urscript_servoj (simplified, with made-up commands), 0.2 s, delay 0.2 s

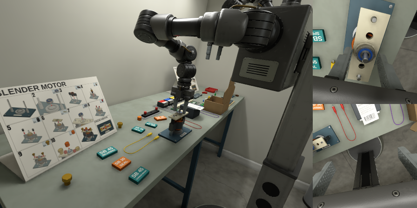R joints 142 12 -118 128 -46 31 -154, 376 -94 416, 0 0 -100, 0 -100 0, 110. L joints 90 23 -119 132 -68 -18 115, 351 182 138, 0 0 -100, -98 -18 0, 45. Torso joints 902. Base. Camera -152 878 447, 66 -68 -32, -68 -72 11
right: servoj([2.4749, 0.2016, -2.0653, 2.2341, -0.8038, 0.5369, -2.6915])
right: rq_move(0)
left: servoj([1.5730, 0.4055, -2.0692, 2.3005, -1.1841, -0.3208, 2.0092])
left: rq_move(151)
set_torso([0.902])
set_base([0.000, 0.000, 0.0000])

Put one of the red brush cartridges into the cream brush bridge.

right: servoj([2.4738, 0.2004, -2.0662, 2.2309, -0.8042, 0.5381, -2.6936])
left: servoj([1.6963, 0.4453, -2.0213, 2.2199, -1.1825, -0.1395, 1.8991])
set_base([0.000, 0.000, -0.0005])
